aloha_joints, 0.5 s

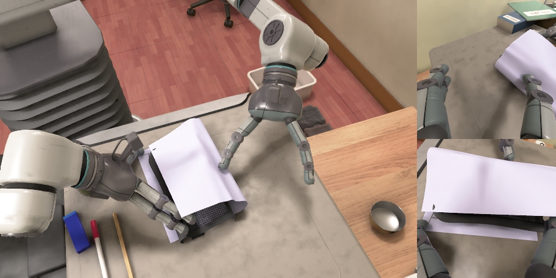R joints 74 26 -82 86 -95 47 -134, 555 109 44, 11 65 -75, 99 1 15, 126, tips 0 -102 125, 12 102 129, -12 103 129. L joints 20 46 -9 95 -94 50 -144, 647 267 86, 60 -60 -53, -74 -67 -8, 126, tips 0 75 145, 12 -74 147, -12 -74 147. Torso joints 186. Camera 875 51 571, -55 27 -79, 51 86 -7
[0.355, 0.802, -0.165, 1.658, -1.644, 0.865, -2.506, 1.00, 0.000, 0.075, 0.145, 0.012, -0.074, 0.147, -0.012, -0.074, 0.147, 1.299, 0.455, -1.423, 1.495, -1.651, 0.814, -2.332, 1.00, 0.000, -0.102, 0.125, 0.012, 0.102, 0.129, -0.012, 0.103, 0.129, 0.186]

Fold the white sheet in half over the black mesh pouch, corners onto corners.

[0.367, 0.795, -0.186, 1.672, -1.671, 0.855, -2.474, 1.00, 0.000, 0.076, 0.146, 0.012, -0.074, 0.147, -0.012, -0.073, 0.147, 1.319, 0.479, -1.444, 1.548, -1.752, 0.798, -2.180, 1.00, 0.000, -0.100, 0.127, 0.012, 0.102, 0.129, -0.012, 0.102, 0.129, 0.185]
